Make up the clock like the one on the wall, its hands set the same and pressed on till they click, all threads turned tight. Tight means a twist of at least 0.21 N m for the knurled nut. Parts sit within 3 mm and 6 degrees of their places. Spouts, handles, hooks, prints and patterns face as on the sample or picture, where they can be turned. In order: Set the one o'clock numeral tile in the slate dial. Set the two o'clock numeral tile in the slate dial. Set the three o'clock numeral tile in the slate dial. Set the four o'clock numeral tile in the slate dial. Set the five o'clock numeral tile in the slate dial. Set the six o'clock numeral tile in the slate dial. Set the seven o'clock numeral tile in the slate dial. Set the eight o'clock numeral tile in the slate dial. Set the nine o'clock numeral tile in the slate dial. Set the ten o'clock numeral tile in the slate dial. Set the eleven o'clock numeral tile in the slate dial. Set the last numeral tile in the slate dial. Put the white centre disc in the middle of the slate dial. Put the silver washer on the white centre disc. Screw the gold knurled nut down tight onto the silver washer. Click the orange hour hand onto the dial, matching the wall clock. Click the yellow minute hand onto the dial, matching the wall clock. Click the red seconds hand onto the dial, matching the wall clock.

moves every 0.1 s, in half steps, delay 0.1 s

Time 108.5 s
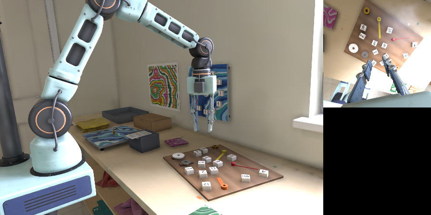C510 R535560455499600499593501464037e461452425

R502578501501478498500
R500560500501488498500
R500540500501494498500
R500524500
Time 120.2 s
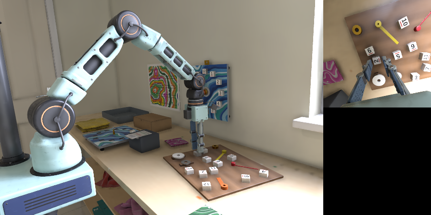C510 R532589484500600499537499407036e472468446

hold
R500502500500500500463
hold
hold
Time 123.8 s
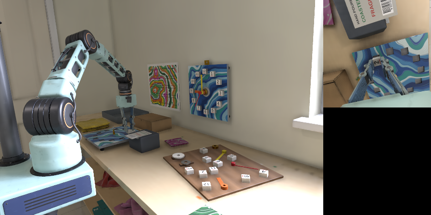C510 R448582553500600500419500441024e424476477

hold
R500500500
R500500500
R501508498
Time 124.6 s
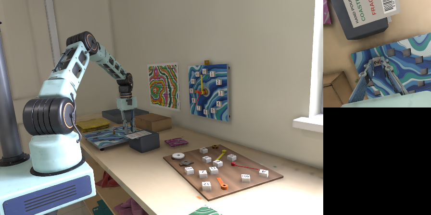C510 R449585553500600500419500441024e425477478

R500508500
R500516500
R500526500
R501528498
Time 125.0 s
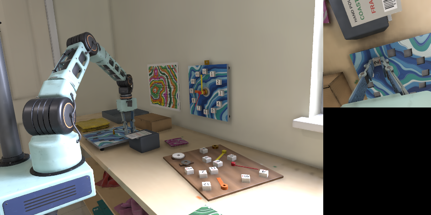C510 R448587553500600500419500441024e425477479

R500532500500500500500
R501534498
hold
hold
R500518500
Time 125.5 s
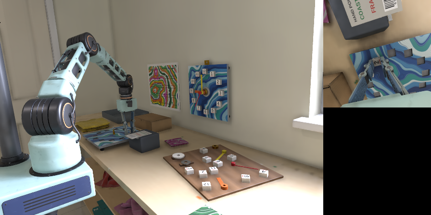C510 R448587553500600500419500441024e425478479

R500504500500500500512
R500500500
hold
hold
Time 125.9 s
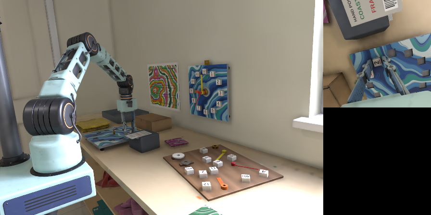C510 R449587553500600500419500441037e425477479

R500494500
R500478500
R504458495
R514440480500496500500
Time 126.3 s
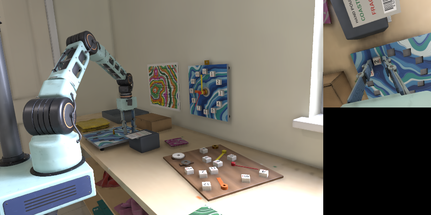C510 R449584553500600500419500441036e425476478

R526432459498488499500
R545442429498480499500
R562462406500472500500
R569482394499468502500
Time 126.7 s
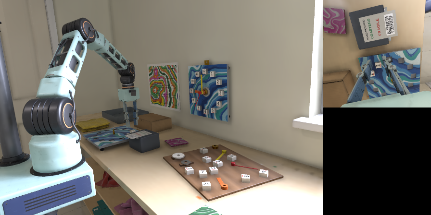C510 R456571541501600501426501433036e426466469

R569494391499466502500
R567500392497466500500
R569500394498466499500
R569500394498466499500
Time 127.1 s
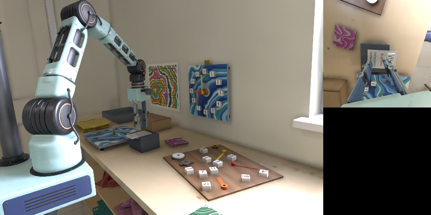C510 R471570518500600501446501416036e433455454

R570500389497466500500
R569500391497466500500
R570500392498466499500
R569500394500466500500
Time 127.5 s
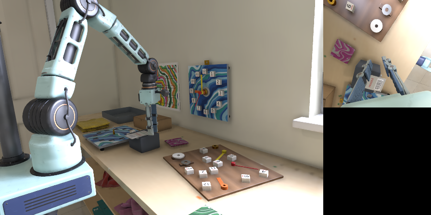C510 R487570494500600501469501405036e439450442

R567500392497466500500
R569500394497466500500
R569500394498466499500
R569506394498466499500
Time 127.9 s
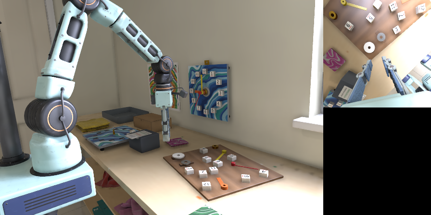C510 R502570471500600501494501400036e443447432

R565514398498468499500
R558528410498472499500
R547538427498478499500
R531546453498488499500
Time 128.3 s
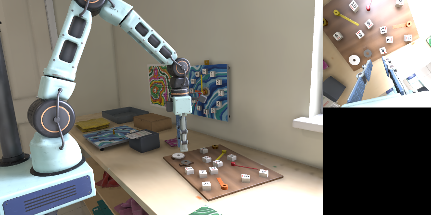C510 R516574450500600501517501401036e451448427

R516548474498494499500
R506538489
R503522497
R500510500
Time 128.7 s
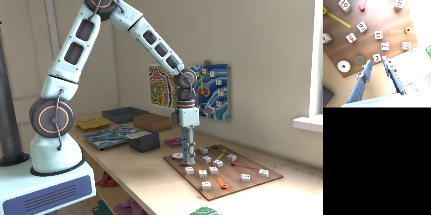C510 R519583445500600500521500402036e458452428

hold
hold
hold
R500512500
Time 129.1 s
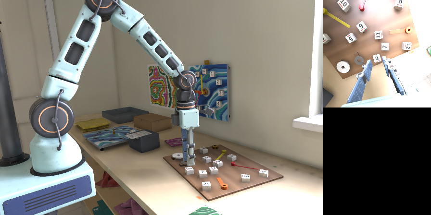C510 R519584445501600500521500402036e459452428

R497522500
R497528500
R500526500
R500522500
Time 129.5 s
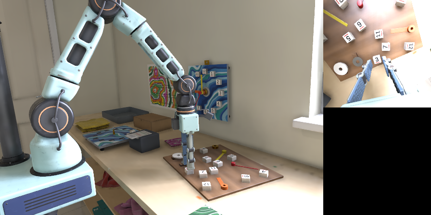C510 R519588445500600500521500402036e461453430

R500516500500498500500
hold
R500502500500500500463
hold
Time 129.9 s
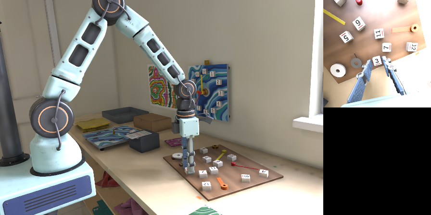C510 R519591445500600500522500402036e463455430

hold
hold
hold
hold
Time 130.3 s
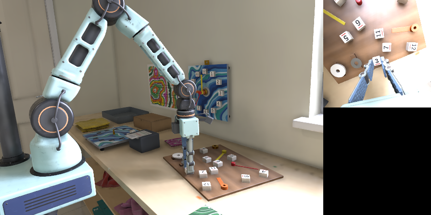C510 R519591445500600500521500402025e463455431

hold
hold
R500496500
R500478500
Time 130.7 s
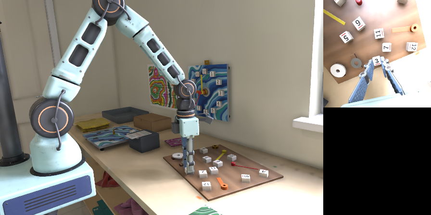C510 R519591445500600500521500402024e463455431

R499456502
R494430511500498500500
R484414523500496500500
R460418550499494502500
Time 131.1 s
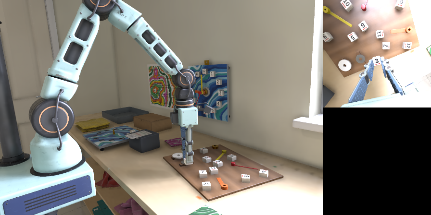C510 R518580446501600500522500403024e457451428

R438436576499492502500
R427464593499488502500
R419484602502486501500
R418496604502488501500
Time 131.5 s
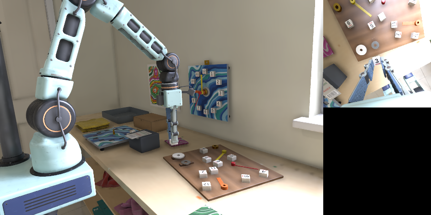C510 R504568463501600499530499404024e444446426

R418498604502488501500
R419500602502488501500
R417500602502488501500
R418500601502488501500
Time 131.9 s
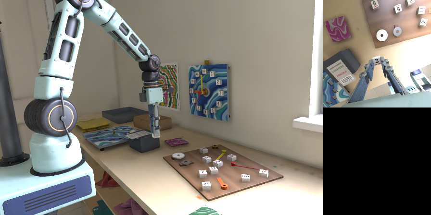C510 R486567485501600500538499408024e440446431

R418502604502488501500
R419502602502488501500
R419500602502488501500e481520552
R419500602502488501500
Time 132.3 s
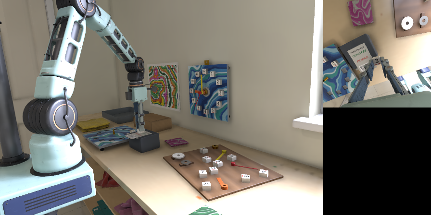C510 R468567507501600499546499411024e437449440

R418502604502488501500
R419504602503488500500
R420508598503488500500
R432528584502490501500
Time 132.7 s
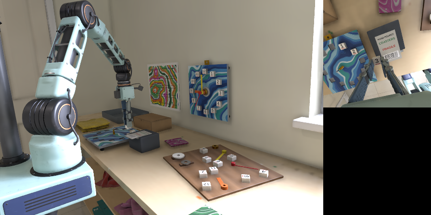C510 R450568530500600500554500416024e433455453

R448546566502494501500
R470556540
R485554519503498500500
R496540505
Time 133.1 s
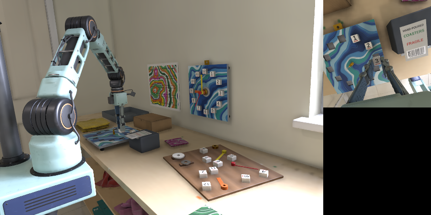C510 R440576541500600500557500418024e430464466

R500526500
hold
hold
hold
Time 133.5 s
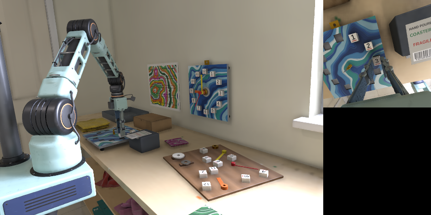C510 R439583542500600501558500419024e430466468

hold
R500508500
R500514500
R500514500
R500510500
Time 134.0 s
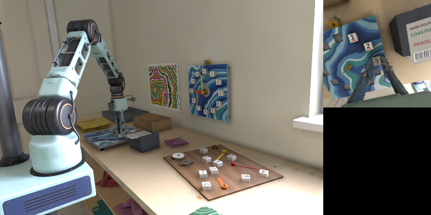C510 R439584542500600500558500419024e431467469

R500508500
R500508500
R500516500
R501524498
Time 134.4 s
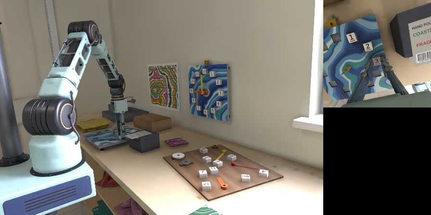C510 R439586542500600501558500419024e431467469

R500528500
R501532498
hold
hold
